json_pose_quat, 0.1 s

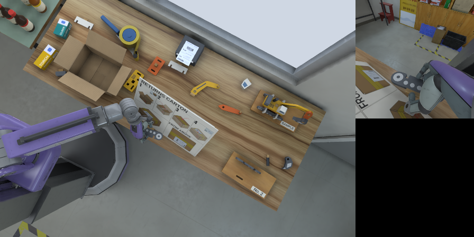R 364 -434 103, 29 -41 -86, -95 -9 -29, 19, tips 16 20 106, 17 76 105, 7 32 73, -8 29 67, -17 31 59. Base. Camera 356 -583 1416, 10 4 -99, 44 -90 1
{"arm": {"position": [0.364, -0.434, 0.103], "rotation": [0.045, 0.690, -0.675, 0.258], "gripper": 0.019, "thumb": [0.016, 0.020, 0.106], "index": [0.017, 0.076, 0.105], "middle": [0.007, 0.032, 0.073], "ring": [-0.008, 0.029, 0.067], "little": [-0.017, 0.031, 0.059]}, "base": [0.000, 0.000, 0.000]}

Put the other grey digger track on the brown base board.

{"arm": {"position": [0.365, -0.432, 0.103], "gripper": 0.004, "thumb": [0.016, 0.024, 0.105], "index": [0.017, 0.072, 0.104], "ring": [-0.008, 0.029, 0.065], "little": [-0.016, 0.031, 0.060]}, "base": [-0.003, -0.009, 0.000]}
